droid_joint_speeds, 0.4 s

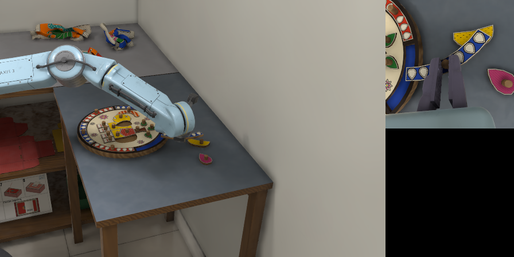R joints 10 74 -44 50 60 103 34, 762 -178 71, 39 63 -67, 85 -53 -1, 10. Torso joints 495. Base. Camera 292 -1278 831, 35 77 -53, 92 -38 6

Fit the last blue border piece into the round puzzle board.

[0.08, 0.05, 0.09, -0.22, -0.63, 0.62, -0.67, 1.00, 0.000, 0.000, 0.000, 0.000]
